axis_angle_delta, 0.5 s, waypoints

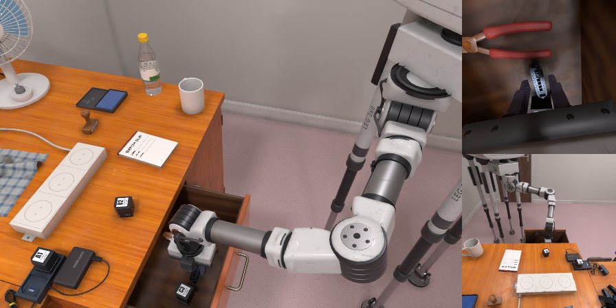R 767 -82 605, 0 0 -100, -71 70 0, 33. Camera 887 336 1486, -34 -61 -72, -87 49 -1

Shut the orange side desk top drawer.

position: -0.1 0.2 10.2; rotation: 0.98 0.09 0.18 0.1
